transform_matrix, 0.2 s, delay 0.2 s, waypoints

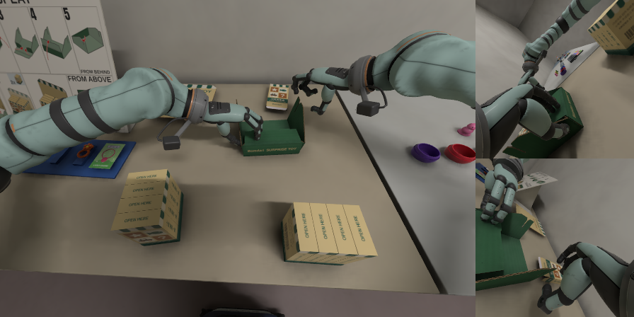R 669 -135 70, 23 25 -94, 65 68 34, 30, tips 13 10 91, 13 68 91, 6 37 63. L 569 1 44, 7 -40 -91, -15 90 -41, 32, tips 12 -17 104, 18 -61 106, 3 -62 106. Base. Head 3 29. Camera 296 4 327, 61 4 -79, 4 -100 -2
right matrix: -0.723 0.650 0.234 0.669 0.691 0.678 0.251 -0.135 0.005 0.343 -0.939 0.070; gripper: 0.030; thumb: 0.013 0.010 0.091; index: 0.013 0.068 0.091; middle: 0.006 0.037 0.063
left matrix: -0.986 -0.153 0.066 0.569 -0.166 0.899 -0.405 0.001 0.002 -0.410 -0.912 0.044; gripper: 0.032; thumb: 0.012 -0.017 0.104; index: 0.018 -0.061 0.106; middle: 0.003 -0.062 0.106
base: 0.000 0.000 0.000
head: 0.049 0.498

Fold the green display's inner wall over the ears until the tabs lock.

right matrix: -0.709 0.670 0.220 0.668 0.705 0.673 0.224 -0.117 0.002 0.314 -0.949 0.063; index: 0.013 0.069 0.091
left matrix: -0.986 -0.155 0.063 0.569 -0.167 0.908 -0.384 0.002 0.002 -0.389 -0.921 0.041; gripper: 0.017; thumb: 0.012 -0.021 0.104; middle: 0.003 -0.058 0.105
head: 0.056 0.499
